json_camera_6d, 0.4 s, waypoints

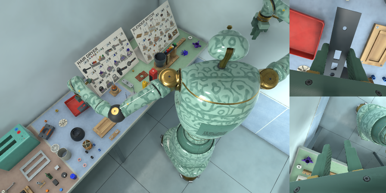R 646 -362 1187, 4 50 86, -2 86 -50, 25. L -363 38 1263, 4 50 86, 76 55 -36, 33. Base. Camera 2029, -4 -50 -86
{"right": {"position": [0.646, -0.362, 1.187], "rotation": [0.999, -0.002, -0.040, -0.019, 0.864, -0.504], "gripper": 0.025}, "left": {"position": [-0.363, 0.038, 1.263], "rotation": [0.654, -0.667, 0.355, 0.755, 0.551, -0.355], "gripper": 0.033}, "base": [0.000, 0.000, 0.000]}

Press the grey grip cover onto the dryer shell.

{"right": {"position": [0.646, -0.362, 1.187], "rotation": [0.999, -0.002, -0.040, -0.019, 0.863, -0.505], "gripper": 0.025}, "left": {"position": [-0.287, -0.041, 1.266], "rotation": [0.654, -0.669, 0.352, 0.755, 0.548, -0.361], "gripper": 0.023}, "base": [0.000, 0.000, 0.000]}
